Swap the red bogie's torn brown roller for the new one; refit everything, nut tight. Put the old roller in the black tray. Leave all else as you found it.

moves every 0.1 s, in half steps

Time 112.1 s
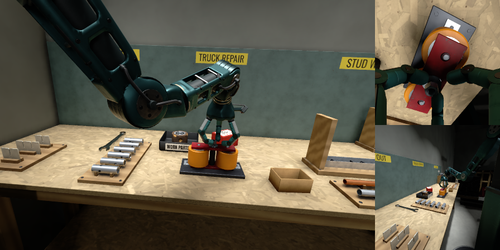C516 R528558396500600500481500402031t500477636i520512636m478513637e476514336

R495500535500494500500m502499500
R503500532
R491500520502496499500m504498499
R475500508502494499500
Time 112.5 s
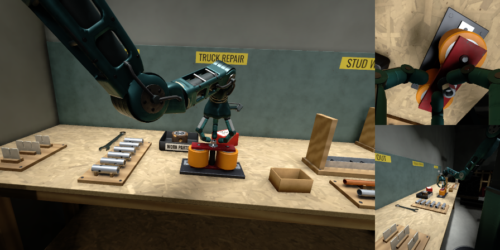C516 R527558401500600500484500401030t500477636i520512636m479512637e477512339

R477500491500494500500
R491498479500496500500m500500499
R490502472498496501500m499500500
R484502474498494501500
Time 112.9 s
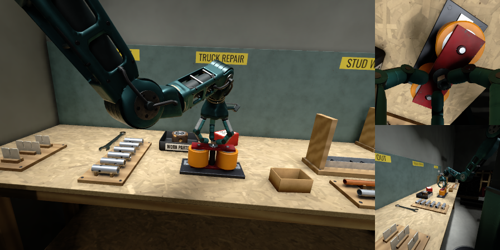C516 R524558398500600500488500401030t500477637i521512637m481511636e474514336

R478500482500494500500
R475500489500496500500i498499499
R489500480500496500500i497498499
R508500472500494500500
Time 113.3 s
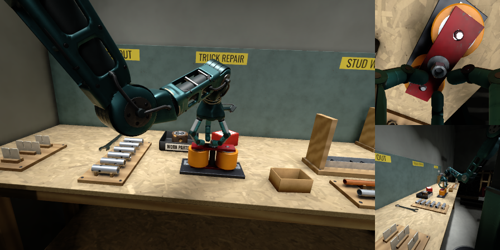C516 R521558393501600500493500400029t500477636i520511636m480511636e472517333

R521500485i499500500
R524500504500496500500
R529500507499496498500
R534500500500494500500
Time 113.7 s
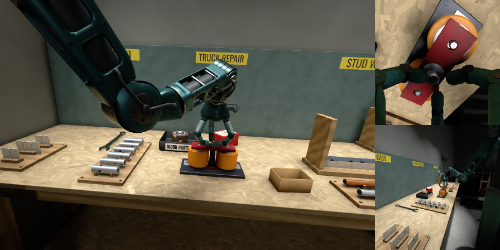C516 R525558394500600500497500400030t500475637i519511636m480511636e474515334

R531500490500496500500
R526500484500496500500t500503498
R523500499500496500500t500504498
R518500522500494500500
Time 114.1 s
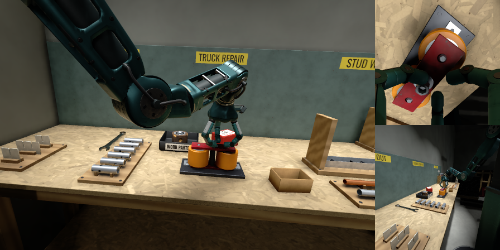C516 R530559393500600500500500400028t500477636i519511636m480511636e479513335

R502498524500494500500
R486500517500496500500t500499500
R479500515500496500500t500499501
R479500525500494500500t500499501
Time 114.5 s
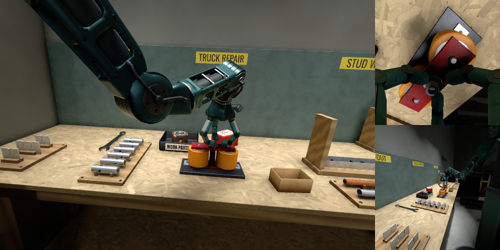C516 R528559396500600500504500400030t500477636i519511636m478512637e479512337

R490500532500494500500
R497500531502496499500
R488500517502496499500
R474500500500496500500m503498498
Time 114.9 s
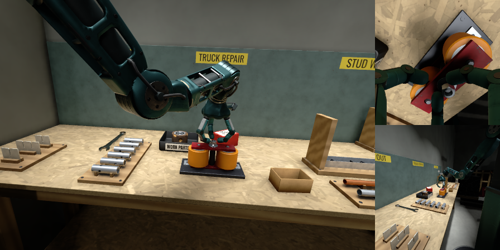C516 R525559401500600500508500400030t500477637i519511636m479512637e479511339

R479500487500494500500
R495498478500494500500m501500500
R497502471498496501500
R489502470498496501500
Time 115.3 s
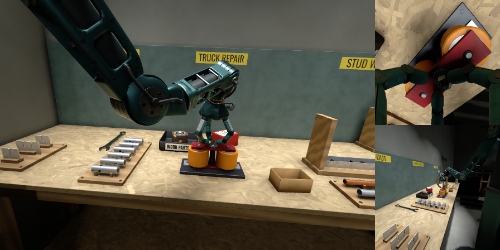C516 R523559397500600500512500401030t500477637i521512637m480511636e477513337

R481500477500494500500
R479500481500494500500
R495500478500496500500i497498498
R515500474500496500500
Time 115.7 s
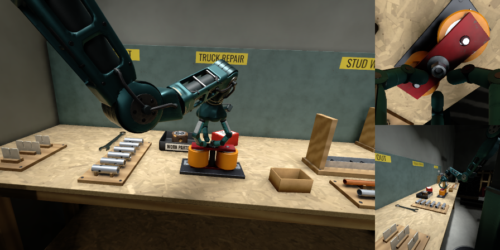C516 R521559392501600500516500401029t500477637i520511636m480511637e474516334

R524500491500496500500i499499499
R520500509498494501500i501500501
R527500514
R535500508500496500500t500501499
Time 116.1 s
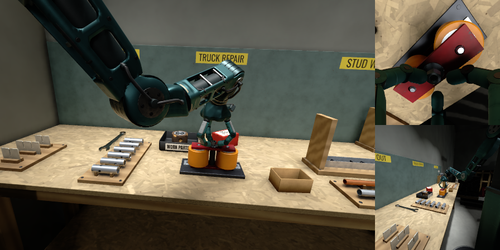C516 R525559394500600500520500402030t500475637i520511637m480511637e478513335

R535502495500496500500
R528500490500496500500t500503498
R521500506500496500500
R513500525502494499500t500504498
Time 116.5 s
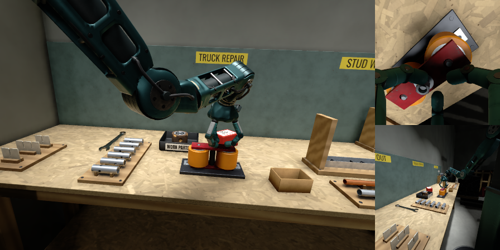C516 R531559394500600500523500403029t500477636i520512637m480511637e482510337

R496498524502494499500
R482500510500496500500t500500501
R473500499500498500500t500499501
R470500499500498500500
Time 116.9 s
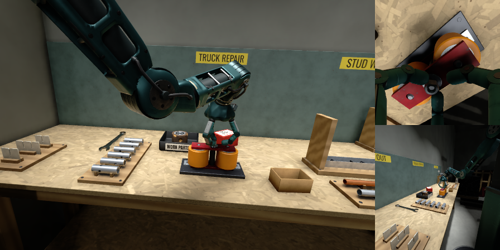C516 R527559396500600500526500403029t500477636i520512637m480512637e482510338

R480500498
R493500498
hold
hold
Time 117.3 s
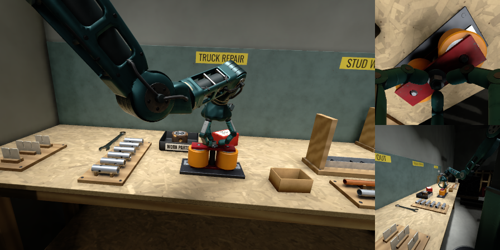C516 R525559396500600500527500404029t500477637i520512637m480511637e480511337

hold
R503500510500498500500
R505500522500496500500
R503500529500494500500
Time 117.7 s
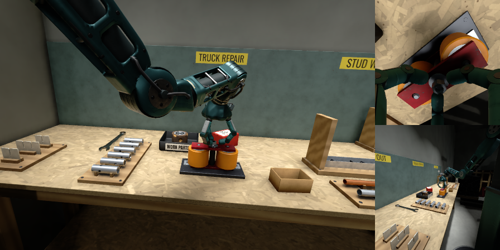C516 R526559398500600500528500404030t500477637i520512637m479512637e481510339

R499500527500492500500
R483500514502492499500m502499499
R472500497502494499500m503498498
R482500484500494500500
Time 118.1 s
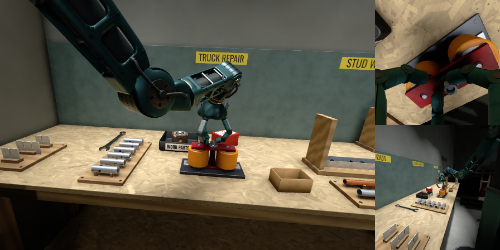C516 R522559400501600500533500406030t500477637i521512637m480512636e480510340

R499500477500494500500
R504502471498494501500i499499499
R499502467498494501500i498499498
R487500472500494500500i498499498
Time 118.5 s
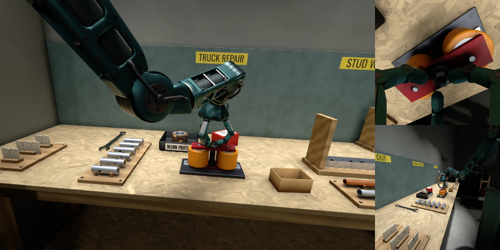C516 R523559396500600500537500407031t500477637i522513637m480511636e479511337

R484500477500494500500i497498498
R501500479500494500500
R523500481500494500500
R526500497500494500500i500500501
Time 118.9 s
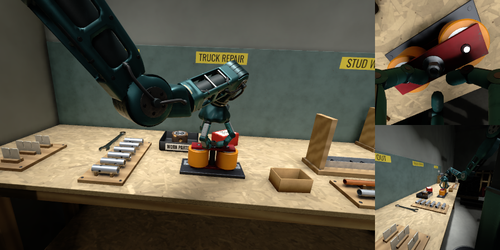C516 R524559391500600500542500409029t500476637i519511636m480511636e479513335

R519500513500494500500
R522500521500494500500
R531498519499494498500
R534500506500494500500
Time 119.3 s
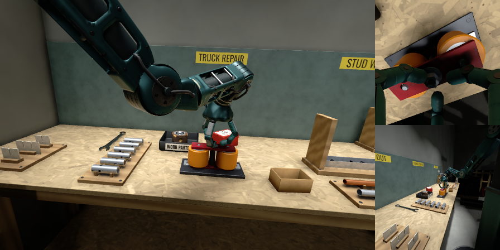C516 R527559394500600500547500412031t500474638i520511637m480511636e483508338

R530500499500496500500t500503499
R519500510500496500500t500504498
R506500526502494499500
R489498522502492499500
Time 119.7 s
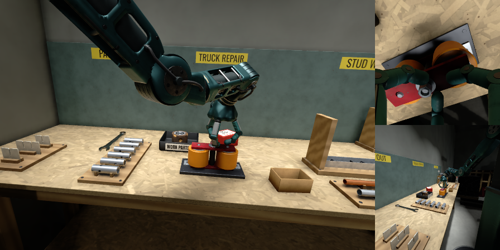C516 R531559397500600500550500414029t500478636i520511637m480511636e487504341

R479498507500494500500t500499500
R474502503500494500500
R470502511500494500500m500500501
R477500522500494500500
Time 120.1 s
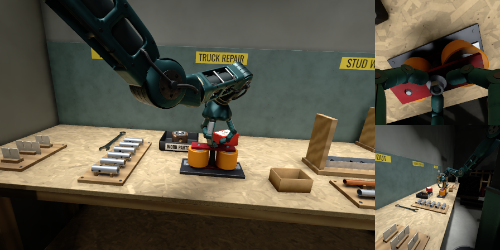C516 R526559398500600500554500416031t500477636i520511637m478513637e485506341

R483500524500494500500
R479500509500494500500m502499499
R473500489500494500500m503498498
R487500477500494500500
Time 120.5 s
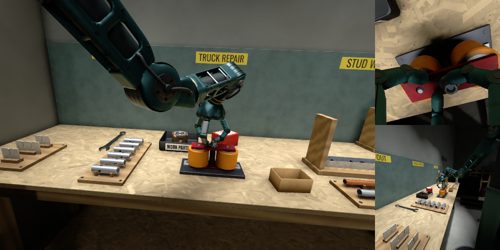C516 R521559399501600500558500419030t500477636i521512637m480512637e482507342

R508500478500494500500
R513502471498494501500i499499499m499500500
R506502466498494501500i498499498
R496500470500494500500
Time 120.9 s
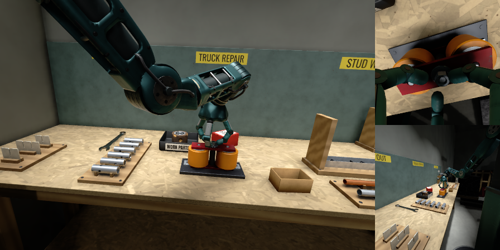C516 R523559394500600500562500422032t500477636i522513637m480512636e483508339

R491500474500494500500i497498498
R506500479498494501500
R525500487498494501500i497498498
R527500504500494500500i499500500
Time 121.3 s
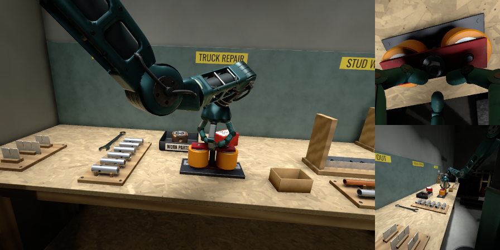C516 R525559391500600500565500424030t500477636i519511636m479512636e484508338

R514502517500494500500
R516500526500494497500i501501501
R524500527500494497500t500501501
R532500517500494500500
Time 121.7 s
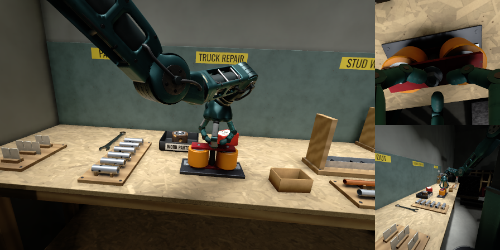C516 R527559394500600500569500428031t500475637i520511636m479512636e487504341

R532500507500496500500
R517500514502496499500t500504499
R498500525502494499500t500504498
R484498518500494500500
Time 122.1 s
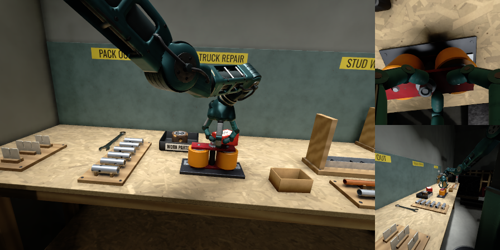C516 R530560399500600500573500431029t500478636i520512636m479512636e491498345

R479498499500494500500t500499500
R477502485500496500500t500499500
R478502482m501500500
R487500487
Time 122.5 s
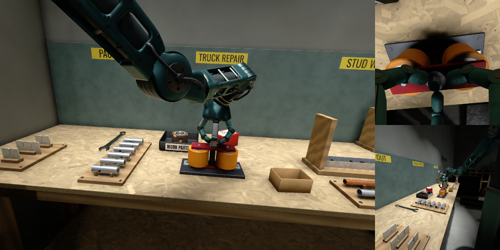C516 R526560396500600500574500433030t500477636i520512636m479512636e488502343

hold
hold
hold
hold
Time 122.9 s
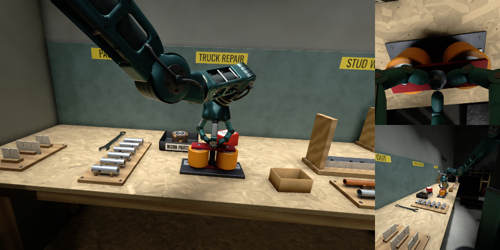C516 R525560396500600500574500433030t500477636i520512636m480512636e487503342

R496500511
R492500522
R490500526
R488500520
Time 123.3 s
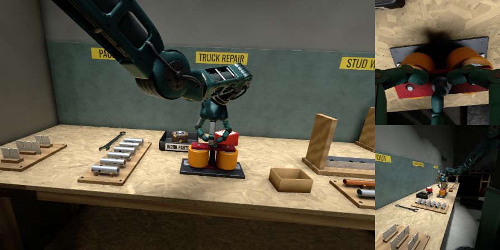C516 R524560399500600500574500433031t500477636i520512636m478513637e487502345

R478500502500498500500
R476500483
R492500478m502499499
R512500480
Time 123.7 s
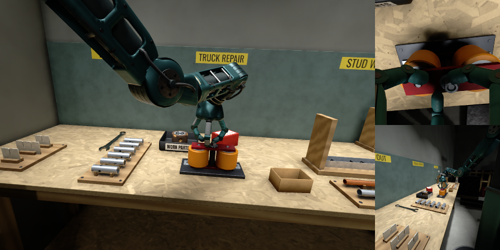C516 R521560398501600500575500434031t500477636i522513637m480512636e484505343

R518502475
R513502469i498499499
R501500470i497498499
R494500474
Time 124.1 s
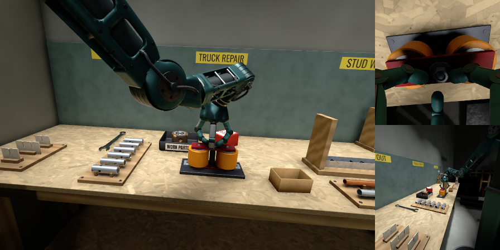C516 R523560393500600500575500434031t500477636i522513637m480511636e485506340

R505500488i496498498
R524500501
R527500514i500500499
R519500520i501501500
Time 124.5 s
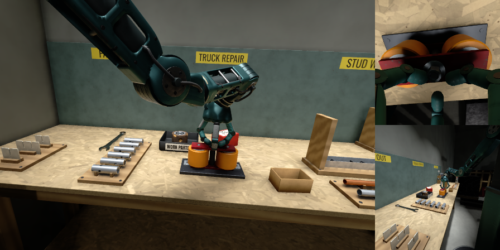C516 R526560393499600500575500434030t500475637i519511635m480511636e487504341

R522500523i501501501
R524500517500500500500
R515500519t500503499
R502500522
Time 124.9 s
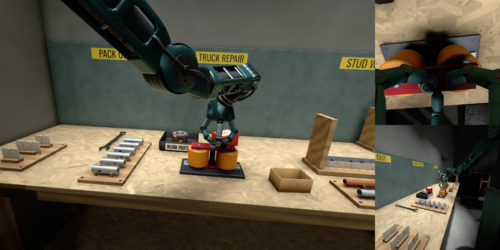C516 R529560397500600500575500434030t500476637i520512636m480511636e491499344

R486500514t500503499
R477498503t500500499
R473500504t500499500
R474500509500498500500
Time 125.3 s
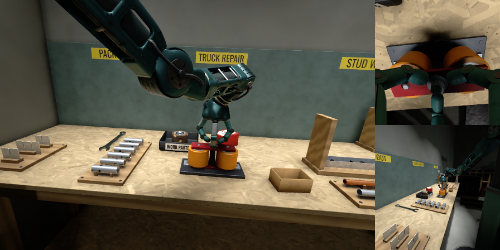C516 R525560398500600500575500434030t500477636i520512636m479512637e488501344

R477500501
R483500488
R495500481
R508500478
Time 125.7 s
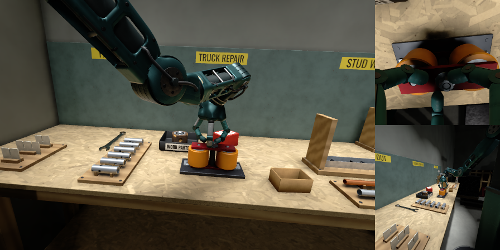C516 R523560397500600500576500435031t500477636i522513637m480511636e485504343

R508502472
R506502472i498499499
R511500478
R519500492i497498498
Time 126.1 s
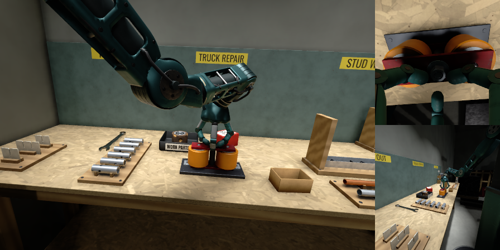C516 R525560392500600500576500434030t500477636i520512637m480511636e486506340

R521500506i499499499
R514500517
R521498522i501500501
R524500519t500502499
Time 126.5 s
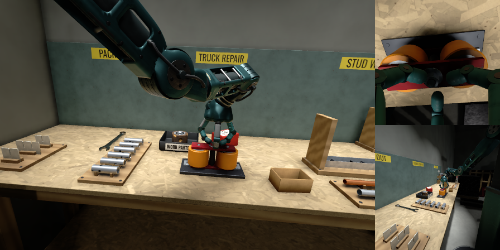C516 R527560395499600500576500435031t500474637i520511636m480511636e489501343

R517500520502500499500t500503499
R502500522t500504499
R486500514
R477498503t500500499
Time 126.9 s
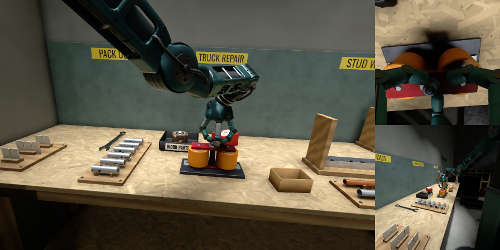C516 R528560398500600500576500435029t500478636i520512637m479512637e490498345

R473498504500498500500t500499500
R471500509
R476500502
R481500487
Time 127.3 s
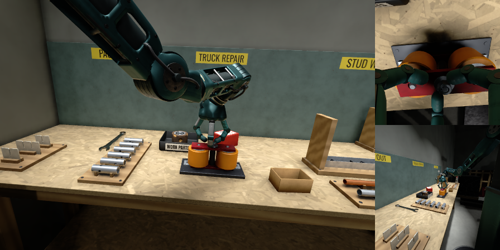C516 R522560398500600500576500435030t500477636i520512637m480512637e486503344

R496500480
R510500481
R519502485i498499499
R519500495
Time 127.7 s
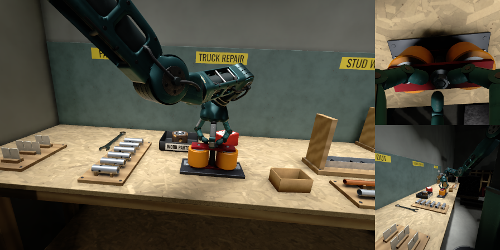C516 R524560395500600500576500435030t500477636i521512637m480511636e486504342

hold
R504500502
hold
hold
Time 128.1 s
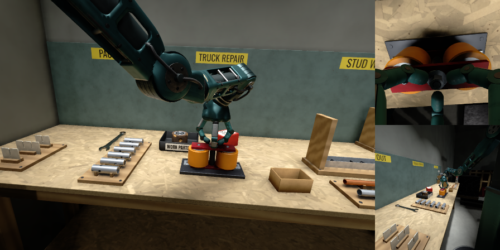C516 R525560396500600500576500435029t500477636i520512637m480511636e488503343

R500500500500488500500t500503500i497498500m502499500
R500500500500474500500t500505500i495497500m504498500
R500500500500468500500m504498500
R500500500500472500500t500504500i495497500m504498500
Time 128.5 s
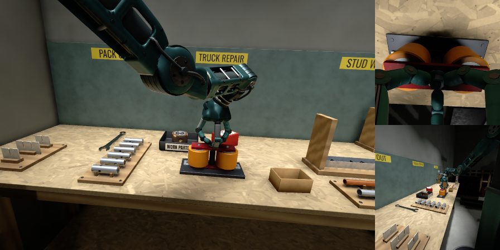C516 R526560396500600500585500447022t500481637i516509637m483510636e489500345

R500500500498482501500t500498500i495497500m504498500
Ri499500500m504498500
Rt500503498i495497496m504498497
Rt500513492i485491487m514492488
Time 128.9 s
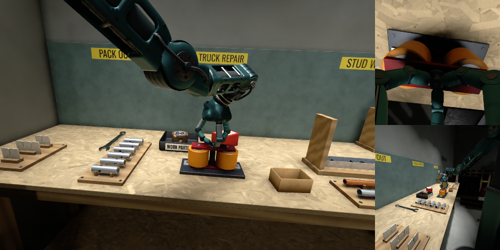C516 R526560396500600500589500454017t500481636i514508637m486508636e491497346

Rt500517489i480488482m518489483
Rt500515490i480489483m517490485
Rt500516489i478488480m520489483
R500498500500504500500t500518487i476486477m522488480
R500498500500522500500t500520485i474485474m524487477
